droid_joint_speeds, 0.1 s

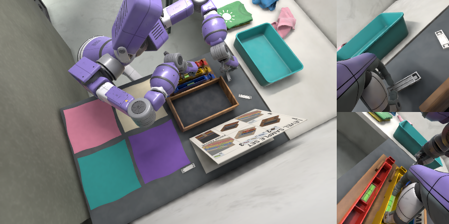R joints 147 5 -92 113 74 -62 52, 403 181 48, 8 -5 -100, 46 89 0, 23, tips 16 20 124, 16 72 125, 7 45 63, -11 43 56. L joints -11 120 48 110 68 -81 97, 566 358 28, 0 1 -100, -65 -76 -1, 6, tips 18 -32 107, 18 -60 108, 6 -45 64, -10 -42 58. Torso joints 210. Base. Camera 599 -318 933, -16 27 -95, 80 60 4

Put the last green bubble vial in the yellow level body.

[0.00, 0.00, 0.00, 0.00, 0.00, 0.00, 0.00, 0.92, 0.000, 0.000, 0.000, 0.000, 0.000, 0.000, 0.000, 0.000, 0.000, 0.000, 0.000, 0.000, 0.00, 0.00, 0.00, 0.00, 0.00, 0.00, 0.00, 1.00, 0.000, 0.000, 0.000, 0.000, 0.000, 0.000, 0.000, 0.000, 0.000, 0.000, 0.000, 0.000, 0.000, 0.000, 0.000, 0.00]
